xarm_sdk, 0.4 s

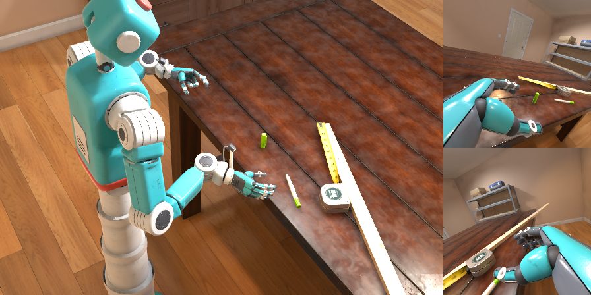R 320 -247 108, 94 -22 -26, -19 -97 15, 47, tips 10 3 82, 14 60 83, 3 60 83, -8 60 80, -18 61 71. L 328 131 144, 1 -94 -33, -100 2 -7, 54, tips 10 -1 83, 16 -64 83, 4 -65 83, -7 -26 43, -14 -26 39. Camera -323 -1016 1199, 39 60 -70, 85 -53 2
right.set_servo_cartesian([320.2, -247.2, 108.2, 150.5, -72.4, 17.3])
right.set_gripper_position(624)
right.move_thumb(10.2, 3.2, 82.5)
right.move_index(13.9, 59.8, 83.1)
right.move_middle(2.7, 59.6, 83.1)
right.move_ring(-8.2, 59.8, 80.3)
right.move_little(-18.4, 60.7, 71.3)
left.set_servo_cartesian([327.9, 131.4, 144.5, -167.9, -70.3, -102.4])
left.set_gripper_position(720)
left.move_thumb(10.1, -0.6, 82.8)
left.move_index(15.8, -63.7, 83.4)
left.move_middle(4.0, -64.7, 82.7)
left.move_ring(-6.8, -26.4, 43.4)
left.move_little(-13.9, -26.1, 38.9)

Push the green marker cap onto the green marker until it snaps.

right.set_servo_cartesian([346.9, -245.3, 102.4, 111.3, -68.8, 66.8])
right.set_gripper_position(445)
right.move_thumb(10.2, 10.8, 81.9)
right.move_index(13.8, 54.2, 83.1)
right.move_middle(2.7, 54.3, 82.5)
right.move_ring(-8.2, 54.4, 80.3)
right.move_little(-18.4, 55.4, 72.5)
left.set_servo_cartesian([346.8, 101.1, 133.3, -162.8, -58.9, -106.7])
left.set_gripper_position(454)
left.move_thumb(10.5, -10.4, 82.6)
left.move_index(15.3, -59.1, 84.0)
left.move_middle(4.1, -57.3, 82.8)
left.move_ring(-6.9, -26.4, 42.3)
left.move_little(-13.5, -26.3, 38.8)
